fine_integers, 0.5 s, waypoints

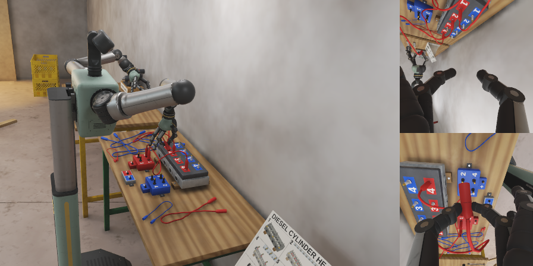R 375 -147 307, -1 8 -100, -99 -14 -1, 10, tips 0 -14 143, 23 78 145, 0 13 146, -23 79 145. L 431 425 433, 42 -73 -54, 87 50 0, 34, tips 0 27 145, 23 -103 129, 0 -25 147, -23 -103 129. Base. Camera -190 -1624 1026, 42 82 -38, 90 -42 9
37517,-14709,30675,-23276,20202,902,981,0,-1424,14328,2303,7848,14502,0,1327,14553,-2303,7873,14494,43144,42481,43313,11060,19063,-6022,3409,0,2687,14511,2303,-10262,12921,0,-2492,14656,-2303,-10254,12929,0,0,0

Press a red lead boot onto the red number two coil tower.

33689,3947,36697,-16278,22100,3797,0,0,2274,11665,2303,7899,14489,0,-3959,9718,-2303,7841,14509,43144,42484,43323,11063,19069,-6013,3400,0,2725,14497,2303,-10255,12928,0,-2481,14662,-2303,-10285,12913,-2,8,-1
